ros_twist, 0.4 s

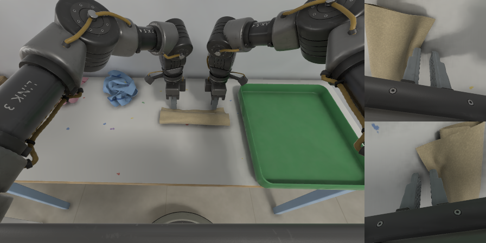R 590 -127 23, -10 0 -99, -99 2 10, 16. L 593 34 23, -10 0 -100, 100 -2 -10, 16. Base. Head 0 55. Camera 122 0 569, 57 0 -82, 0 -100 0

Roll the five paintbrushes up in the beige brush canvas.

right_twist: {linear: {x: 0.005, y: 0.000, z: 0.050}, angular: {x: 0.00, y: -0.16, z: 0.00}}
right_gripper: {position: 0.016}
left_twist: {linear: {x: 0.007, y: -0.002, z: 0.049}, angular: {x: 0.01, y: -0.14, z: 0.00}}
left_gripper: {position: 0.016}
cmd_vel: {linear: {x: 0.000, y: 0.000}, angular: {z: 0.000}}
head: {pan: 0.00, tilt: 0.00}
